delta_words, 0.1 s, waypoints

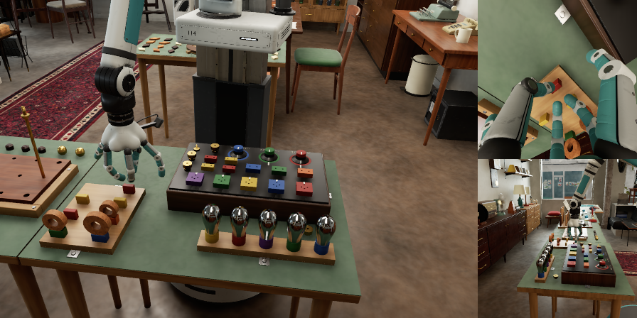R -270 550 808, 0 100 0, -23 0 -97, 25, tips 0 -20 147, 78 -25 147, 12 16 147, -12 17 147, -110 -36 130. Base. Camera 633, 2 53 85, 100 -3 0

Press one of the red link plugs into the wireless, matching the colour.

R left 7 down 33 near 2 ccw 4 open 1t500499500i501500500m500500500r500500500l498500498
